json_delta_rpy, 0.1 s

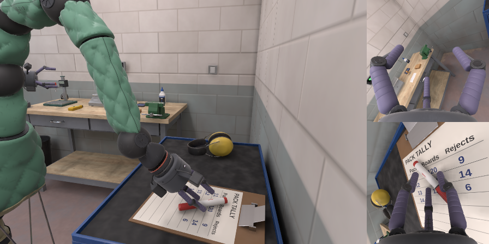R 37 -781 31, 33 -61 -73, -93 -9 -35, 44. L 533 96 280, 60 -80 -7, -78 -56 -27, 102. Camera -477 -855 391, 93 23 -28, 24 -97 0

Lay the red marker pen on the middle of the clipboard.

{"right": {"position": {"x": -4.6, "y": 8.3, "z": 14.6}, "grip": 0.49}}
